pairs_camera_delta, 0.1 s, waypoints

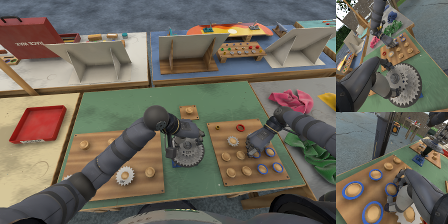R 417 202 725, 8 76 65, -90 33 -27, 26, tips 16 18 106, 17 75 108, 6 44 74, -10 40 66, -22 39 59. L 76 124 589, 3 60 80, -97 20 -12, 65, tips 15 -9 124, 24 -86 126, 6 -90 125, -10 -43 56, -22 -41 51. Base. Head -5 55. Camera 720, 0 -57 -82

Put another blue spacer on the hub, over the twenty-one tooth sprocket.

R: position x=+0 y=+0 z=+0 rotation rx=+0.0 ry=+0.3 rz=+0.4 grip=-5 thumb thumb_x=+0 thumb_y=+4 thumb_z=+0 index index_x=+0 index_y=-4 index_z=+0 middle middle_x=+0 middle_y=+0 middle_z=+0 ring ring_x=+0 ring_y=+0 ring_z=+0 little little_x=+0 little_y=+0 little_z=+0 | L: position x=+0 y=+2 z=+3 grip=-15 thumb thumb_x=+1 thumb_y=-13 thumb_z=-1 index index_x=+0 index_y=+4 index_z=+0 middle middle_x=+0 middle_y=+8 middle_z=-1 ring ring_x=+0 ring_y=+0 ring_z=+0 little little_x=+0 little_y=+0 little_z=+0 | base forward=+0 left=+0 turn_left=+0.0 | head pan=+0.7 tilt=-0.4
